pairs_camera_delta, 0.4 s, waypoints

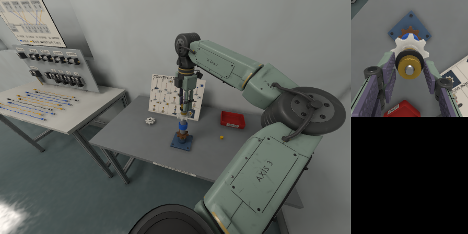R 43 -63 564, 0 76 64, -52 -55 65, 40. Base. Camera 604, 0 -76 -65

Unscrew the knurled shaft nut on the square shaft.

position x=+0 y=+0 z=+0 rotation rx=+0.0 ry=+38.4 rz=+32.5 grip=-20 | base forward=+0 left=+0 turn_left=+0.0
